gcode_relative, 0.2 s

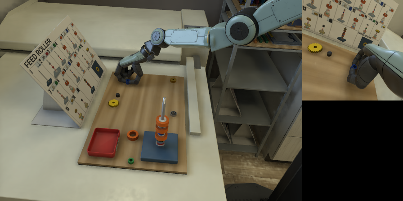R 693 -380 12, 10 17 -98, 94 -34 3, 4, tips 23 39 128, 24 71 130, 8 52 83, -13 48 74. Base. Camera 660 532 663, -7 -77 -64, -100 6 3

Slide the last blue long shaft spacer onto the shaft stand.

G91 G1 X0.1 Y-0.4 Z1.6 A0.0 B0.0 C0.0 S0.0
M100 (index) -0.7 -1.2 0.0
M100 (middle) 0.0 0.1 -2.5
M100 (ring) 0.0 1.0 -2.3
